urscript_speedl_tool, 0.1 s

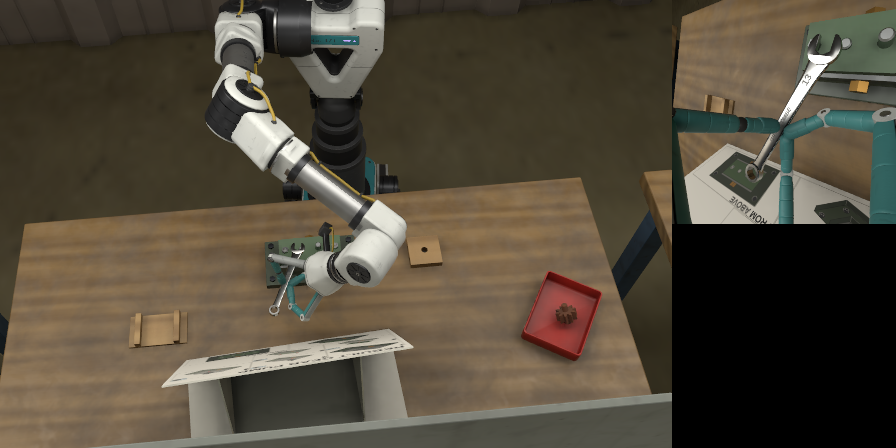R -136 1341 693, -60 77 22, 72 64 -26, 4, tips 0 -12 167, 3 5 164, -5 6 163. Base. Camera 1423, -1 85 53, 100 2 0

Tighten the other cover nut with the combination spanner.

speedl(in_tool([-0.029, -0.001, 0.102, 0.08, 0.06, 0.11]), a=5)
rq_move(255)
set_thumb([0.000, 0.000, 0.000])
set_index([0.000, 0.000, 0.000])
set_middle([0.000, 0.000, 0.000])
set_base([0.000, 0.000, 0.00])
